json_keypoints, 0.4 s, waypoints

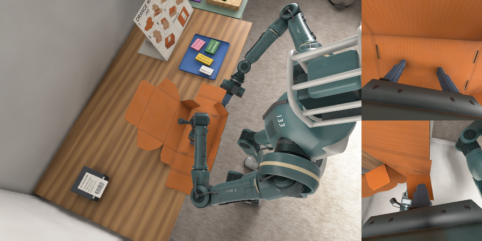R 340 -105 55, 18 85 -50, -89 -7 -45, 0. L 413 75 16, 9 -1 -100, -13 -99 0, 80. Base. Camera 266 474 1171, 20 -35 -91, -93 -37 -6
{"right": {"points": [318.2, -206.7, 115.1, 348.6, -104.2, 59.9, 330.8, -105.6, 50.9]}, "left": {"points": [401.9, 76.7, 135.1, 406.8, 25.7, 15.7, 419.4, 124.8, 15.6]}, "base": [0.0, 0.0, 0.000]}

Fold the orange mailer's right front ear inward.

{"right": {"points": [330.5, -145.1, 110.4, 351.1, -39.0, 57.2, 332.2, -41.0, 49.9]}, "left": {"points": [400.7, 76.8, 128.7, 404.5, 25.5, 9.4, 417.2, 124.6, 8.9]}, "base": [-0.1, 0.0, 0.000]}
